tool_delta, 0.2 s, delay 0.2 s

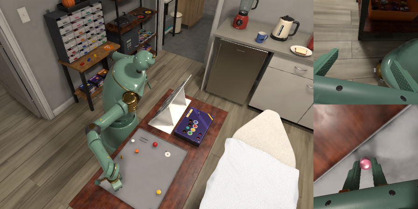R -207 1183 487, -1 100 -1, -57 0 82, 23. L -69 1372 1570, 45 77 -45, -71 0 -70, 110. Base. Camera 1930, 2 71 71, 100 -3 0

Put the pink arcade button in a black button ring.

R500500487500500500477 L500500500 B500500500
